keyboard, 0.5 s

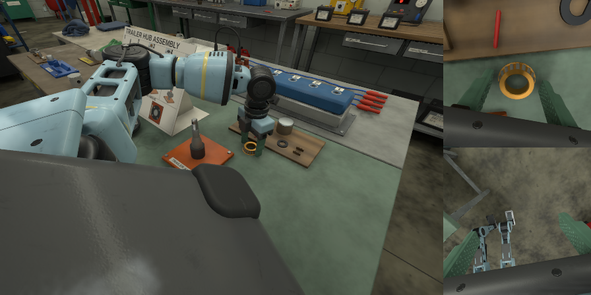R 401 123 -237, 0 100 0, 39 0 -92, 110. L 95 420 477, -1 100 0, 50 1 -86, 64. Base. Head 67 42. Camera 438, 0 67 74, 100 0 0

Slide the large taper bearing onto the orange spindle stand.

L> f6
